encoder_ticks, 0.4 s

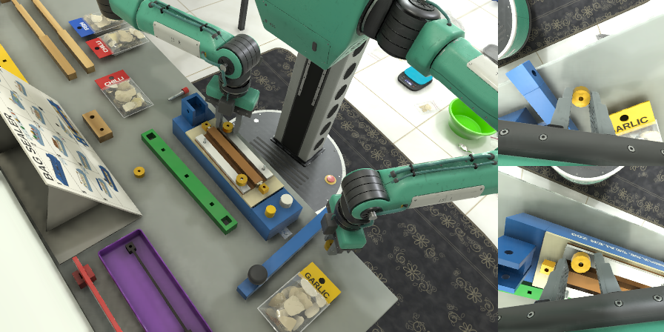R joints 81 10 -84 109 83 -97 75, 439 66 94, 0 -1 -100, -39 92 -1, 36. L joints 99 78 -112 116 86 -78 -3, 472 430 41, -1 0 -100, 65 76 0, 23. Torso joints 537. Base. Camera 966 497 854, -50 -33 -80, -68 72 13
2973,2165,1088,3284,2990,946,2898,36,3175,2930,779,3366,3029,1161,2019,23,537,0,0,2048

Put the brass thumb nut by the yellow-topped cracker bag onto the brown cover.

2995,2169,1068,3286,3005,971,2279,36,3180,2931,782,3367,3034,1153,2607,0,536,0,0,2048
